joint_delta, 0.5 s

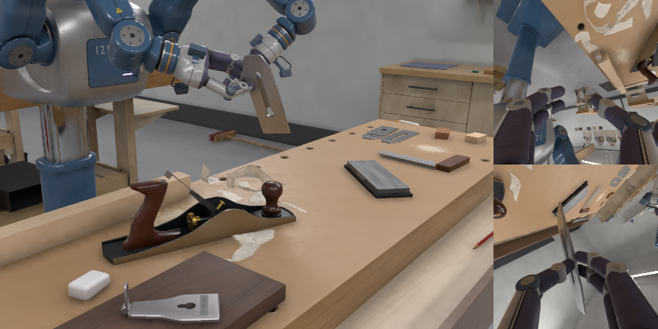R joints 147 -3 108 -67 54 -16, 654 -38 1190, 58 75 -31, -51 63 58, 0, tips 0 -10 143, 12 6 146, -12 6 147. L joints 143 3 90 36 -84 122, 494 97 1150, -40 -61 -68, 77 -63 12, 38, tips 0 31 145, 12 -24 146, -12 -24 146. Torso joints 790. Camera 1274 -805 1337, -60 74 -30, 77 63 1

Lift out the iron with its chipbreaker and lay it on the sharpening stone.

R483488455299620554500t500525486i500477487m500474484 L452559518565460597498t500496500i500498501m500498501
